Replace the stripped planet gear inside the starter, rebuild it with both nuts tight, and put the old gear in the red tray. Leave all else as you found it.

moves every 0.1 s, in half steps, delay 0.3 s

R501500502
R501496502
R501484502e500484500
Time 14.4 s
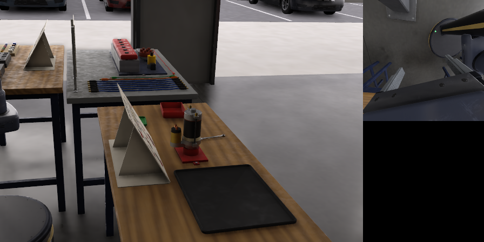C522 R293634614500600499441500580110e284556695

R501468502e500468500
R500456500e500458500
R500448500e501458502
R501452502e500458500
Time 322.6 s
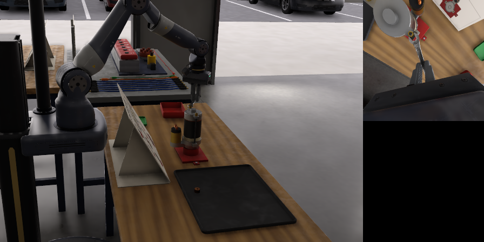C522 R520651680501600502406500534010e456546647

R498500505
R500498511
R500498509
hold
hold
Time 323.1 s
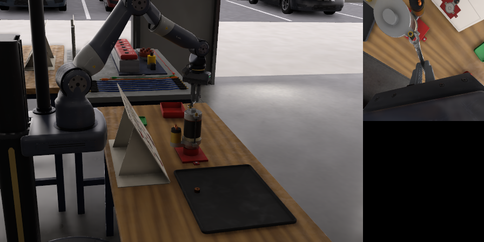C522 R520651680500600500406500534010e457547648

hold
R506498495500512500500
R514498492500524500500
R517498490500528500500
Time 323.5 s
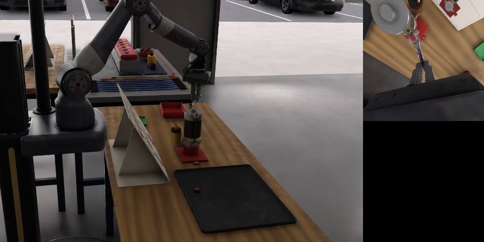C522 R520651681500600500406500534010e457547648

R517498490500528500500
R517498488500528500500
R515498489500526500500
R508500492500516500500
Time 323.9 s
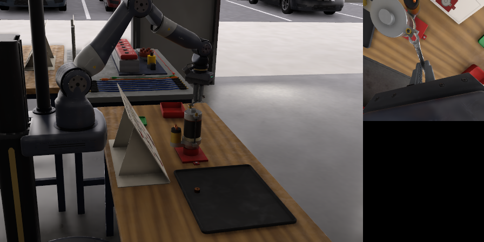C522 R524651680500600500413500549010e459548648

hold
R499498498
hold
hold
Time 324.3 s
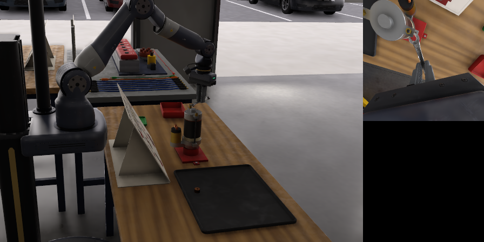C522 R526652679500600500422500562010e461550647

R497498493
R495498489
R494498487
R492498488
R493498485
R495496489
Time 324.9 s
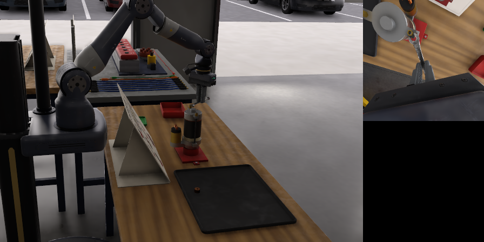C522 R526651677500600500421500562010e460549647

R497498493
hold
hold
R506498493500518500500
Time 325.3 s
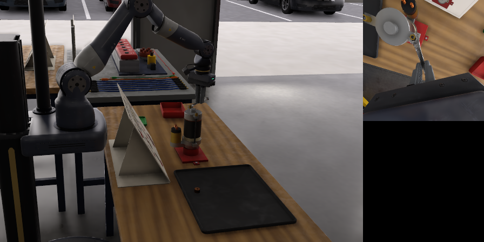C522 R525651675500600500421500562010e460548646

R513498485499534498500
R516500482500538500500
R519498478499540498500
R525498472498542496500
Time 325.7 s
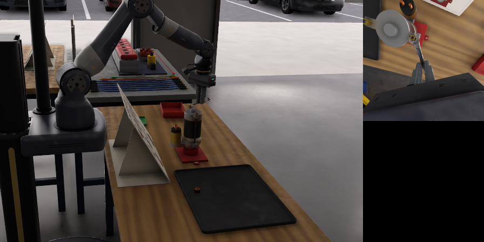C522 R526651675500600500425500566010e460548645

R527500466498542495500
R526500464496542495500
R521500464497540497500
R517500470497528497500
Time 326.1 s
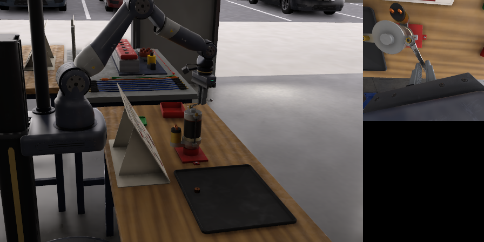C522 R527651673498600501448498586013e461549644

hold
hold
hold
R512500477494506496500
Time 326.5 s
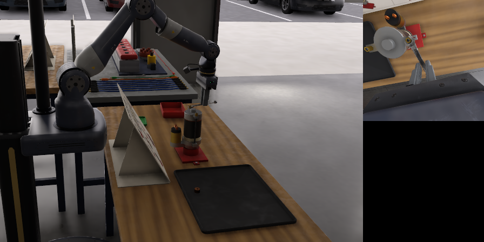C522 R529652670498600503467497594013e463550643

R513500475494510496500
R513498475494512496500
R512498473494514496500
R512498473494514496500
R510498474494514496500
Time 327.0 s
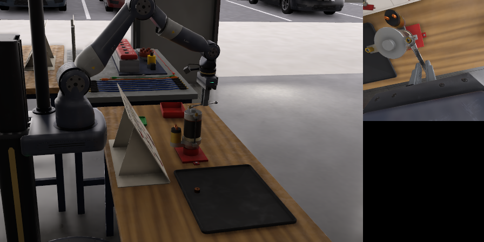C522 R530652669498600502470497595013e463550642

R510498474494514496500
R510498474494514496500
R509498472494514496500
R509498472495514498500
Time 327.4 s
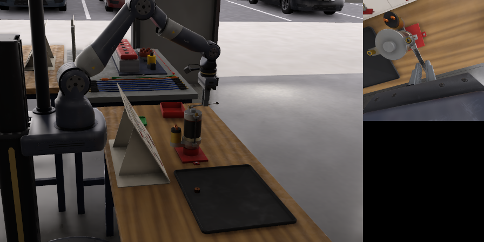C522 R530652668499600502476497597013e463550642

R509500472495514498500
R508500470494514496500
R508500470494514496500
R508498470493514499500
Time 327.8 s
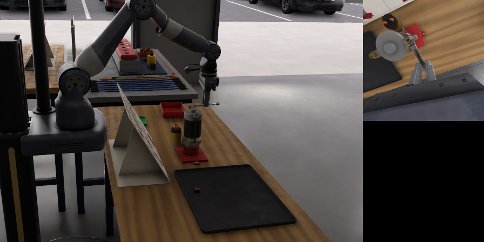C522 R531652667499600503485497599013e463549641

R507498471493514499500
R507498471492514497500
R506500469494514496500
R506500469495514498500
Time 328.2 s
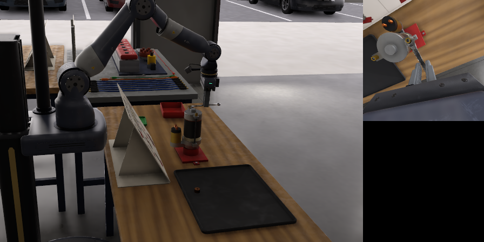C522 R531652666499600503492497600013e463549641

R498498496500498500500
hold
hold
hold
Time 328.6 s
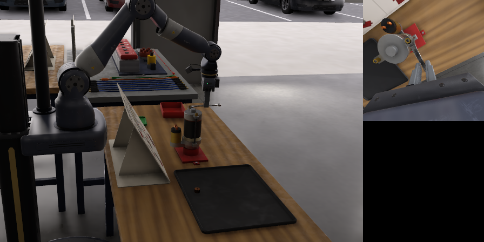C522 R531652665499600504498496600013e463549640

hold
hold
R501498497496490500500
R502498499493476499500
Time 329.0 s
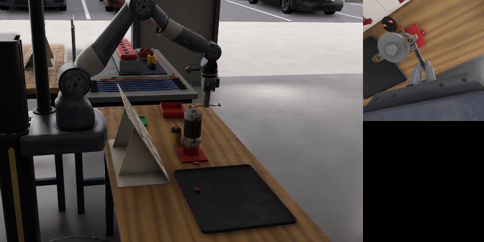C522 R531651665499600503495497600013e463549640

R501498506495472498500
R498498514499472498500
R496498511502482499500
R497498503
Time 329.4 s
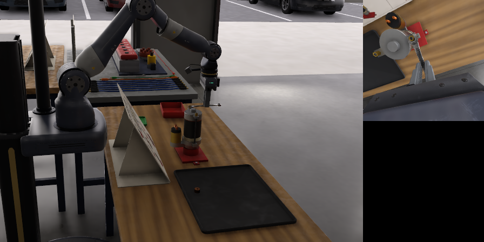C522 R531651665500600500482500598010e463550641

hold
hold
R500498500
R501498502
R503498503
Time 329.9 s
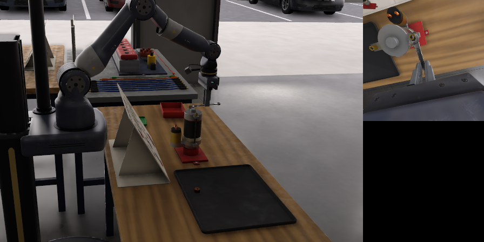C522 R531651667500600500472500596010e463550642

R504498505
R504498505
R504498505
R503498503
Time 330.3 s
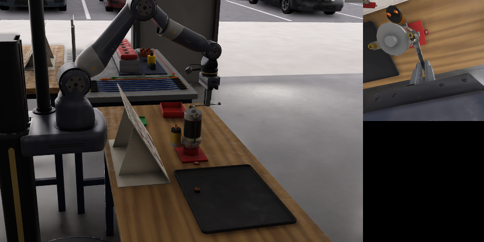C522 R532651668500600500472500596010e463550642

hold
R499498498
hold
hold
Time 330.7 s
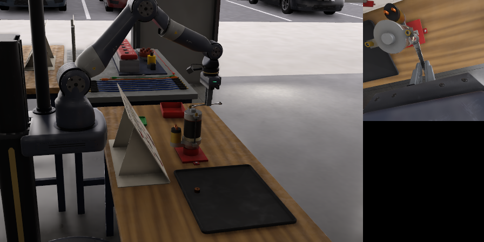C522 R533651669500600500472500596010e464551643

R503488501500498500500
R507474501500496500500
R508450492500494500500
R506436473500492500500
R508450444500490500500
R510482419500488500500
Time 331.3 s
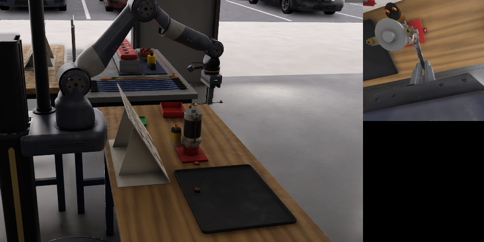C522 R534649669500600500471500596010e464551643

R511514416500488500500
R508536429500488500500
R504552459500492500500
R500554485
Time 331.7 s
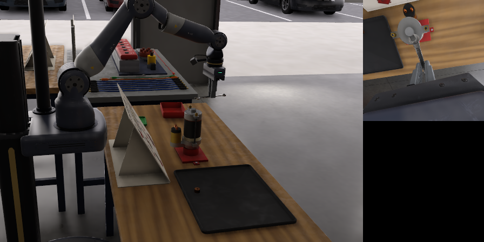C522 R536640658500600500464500593010e462547637

R497534499
R497510499
hold
hold
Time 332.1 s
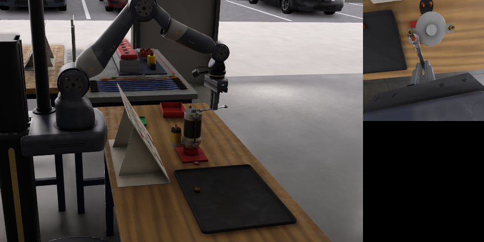C522 R538650649500600500458500591010e466550634

hold
R497498497
R493498494500498500500
R490498491
R490496491
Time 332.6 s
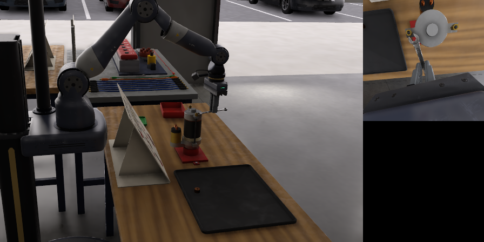C522 R538651649500600500458500591010e466550634

R491496491
R492498492
hold
hold
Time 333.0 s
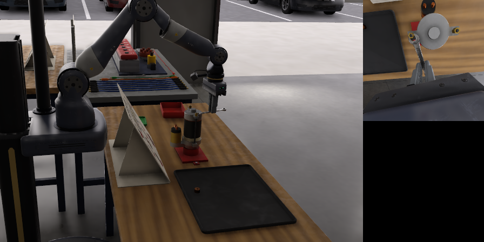C522 R536651647500600500458500591010e465549633

R497498499
hold
R498498496500502500500
R502498490500516500500
R507500482500530500500
R508500479499536498500
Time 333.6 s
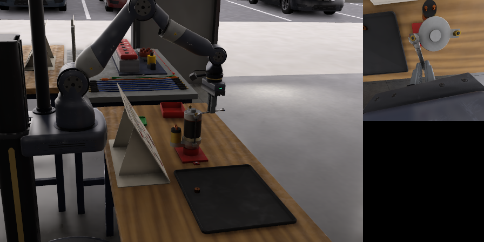C522 R535651647500600500458500591010e465549633

R506500475499540498500
R506500473499542498500
R504500474500542500500
R501500473498540501500
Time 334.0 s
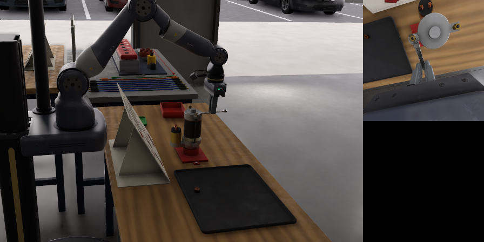C522 R536651644500600500474500597010e465549631

R501500473497540499500
R499500472497542499500
R496500471497542499500
R494500472500540500500
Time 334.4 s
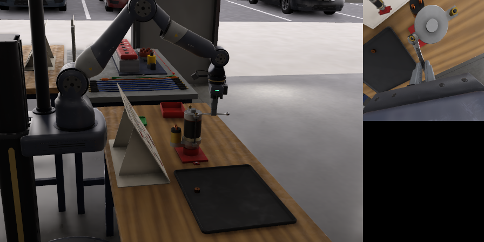C522 R537651639499600500502500600010e466549629

R492500473500540500500
R490500474498542501500
R489500474497542499500
R486500473498542501500
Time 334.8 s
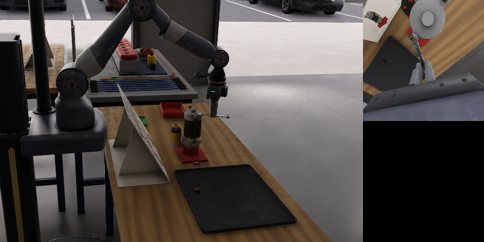C522 R537651635500600501531500595010e465548627

R483500472498542501500
R482500475498542501500
R480500476498540501500
R479500477498542501500
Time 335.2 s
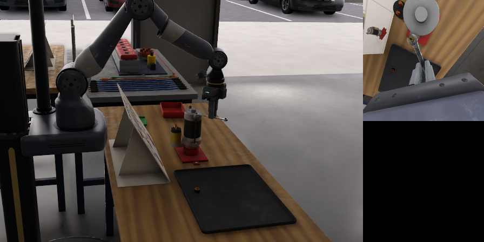C522 R535651631500600501556499583011e464547625

R477500477499542503500
R476500480497542503500
R472500482497542503500
R470500483499540503500
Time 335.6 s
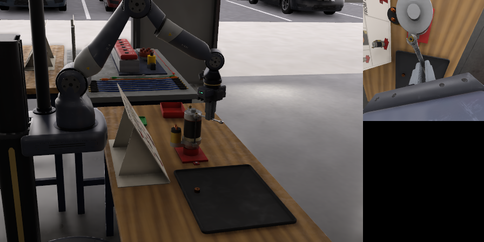C522 R532651627501600501577499563011e462545623

R469500485499542503500
R467500486499542503500
R466500489500542504500
R465500491498542505500
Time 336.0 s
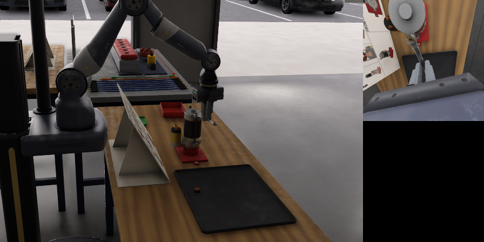C522 R529651624501600501592499539011e459543622

R466500493498542505500
R463500497500542504500
R464500498500542504500
R463500501500542504500
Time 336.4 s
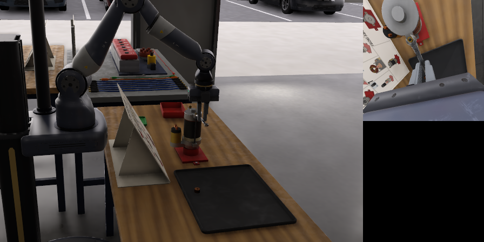C522 R524651622502600500599498511012e456541621

R462500504500540504500
R461500506501542506500
R460500509501542506500
R461500511501542506500
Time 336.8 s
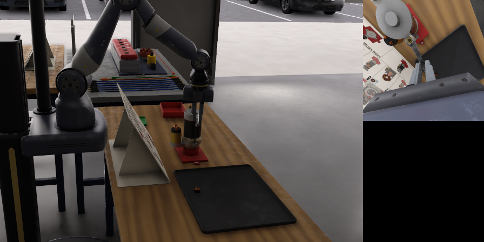C522 R520651622502600500598498483012e453539621

R461500515502542505500
R463500516502542505500
R464500518502538505500
R472500517502524505500
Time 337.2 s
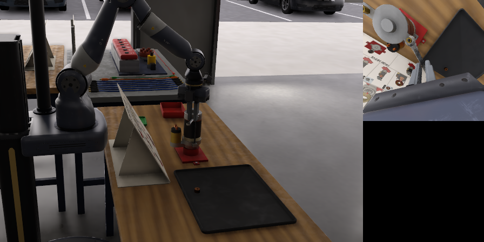C522 R515651623502600499589498455013e450537622

R477500512503512507500
hold
R483500510
R483500510502504505500
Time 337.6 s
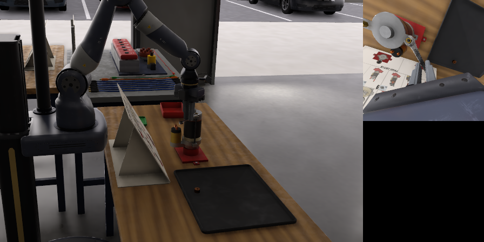C522 R512651624503600499577497437013e447536622

R482500513502508505500
R480500513502510505500
R478500514502512505500
R479500516504514505500
R479500516504514505500
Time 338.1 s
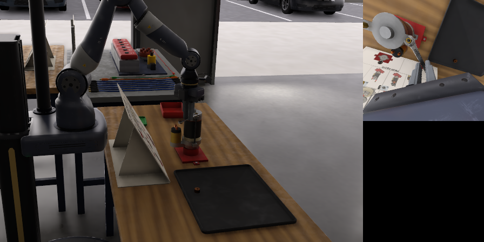C522 R512651624502600499575498434013e447536623

R479500516504512505500
R479500516504512505500
R480500518502514505500
R480500518502514505500
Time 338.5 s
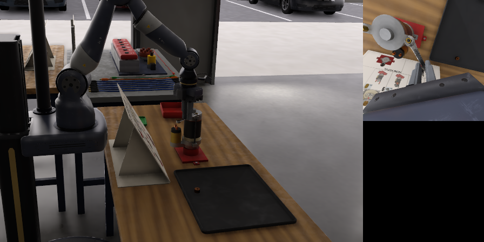C522 R511651625502600499570498429013e447535623

R481502517504514505500
R481502517504514505500
R480500520504512505500
R480500520504512505500
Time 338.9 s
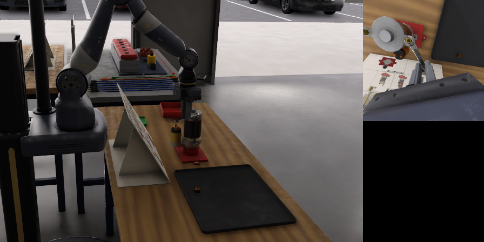C522 R510651626502600498565497424013e446535623

R480500520504514505500
R482502519504514505500
R483502521504512505500
R496498502500496500500
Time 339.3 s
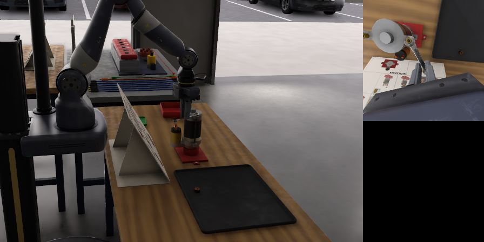C522 R509651626502600498559497419013e446535624

hold
hold
hold
hold
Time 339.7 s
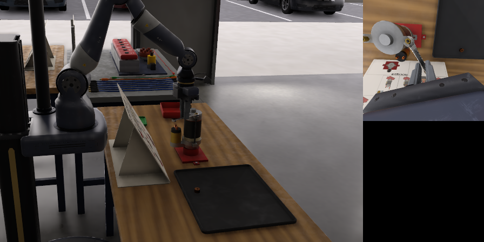C522 R508651627502600497557496418013e445535624

hold
R495498504504492505500
R495498504507480506500
R500498500506476504500
R505498496503478503500
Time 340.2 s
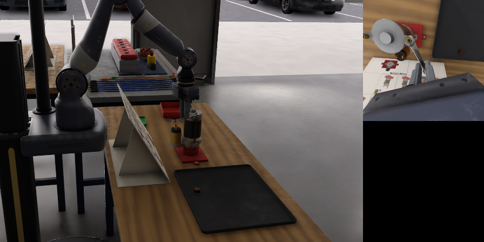C522 R509651627502600497559496419013e445535624

R504498494500486500500
R501500497500496500500
hold
hold
